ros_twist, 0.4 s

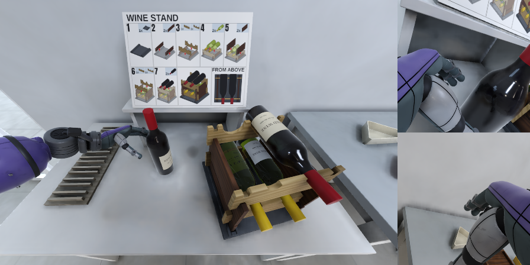R 387 -441 395, 32 -22 -92, 76 -52 39, 96, tips 15 -12 123, 21 106 124, 4 106 125, -13 107 122. L 500 198 147, -15 -85 -50, -98 17 0, 90, tips 16 6 124, 21 -98 125, 4 -99 125, -13 -101 122. Base. Head 0 43. Camera 171 0 513, 73 0 -68, 0 -100 0

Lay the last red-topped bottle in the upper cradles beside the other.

right_twist: {linear: {x: 0.000, y: 0.000, z: 0.000}, angular: {x: 0.00, y: 0.00, z: 0.00}}
right_gripper: {position: 0.096}
right_thumb: {thumb_x: 0.000, thumb_y: 0.000, thumb_z: 0.000}
right_index: {index_x: 0.000, index_y: 0.000, index_z: 0.000}
right_middle: {middle_x: 0.000, middle_y: 0.000, middle_z: 0.000}
right_ring: {ring_x: 0.000, ring_y: 0.000, ring_z: 0.000}
left_twist: {linear: {x: -0.018, y: -0.103, z: -0.063}, angular: {x: 0.00, y: 0.00, z: 0.00}}
left_gripper: {position: 0.071}
left_thumb: {thumb_x: -0.002, thumb_y: -0.021, thumb_z: 0.001}
left_index: {index_x: 0.000, index_y: 0.022, index_z: 0.001}
left_middle: {middle_x: 0.000, middle_y: 0.019, middle_z: 0.000}
left_ring: {ring_x: 0.000, ring_y: 0.013, ring_z: 0.000}
cmd_vel: {linear: {x: 0.000, y: 0.000}, angular: {z: 0.000}}
head: {pan: 0.00, tilt: 0.00}
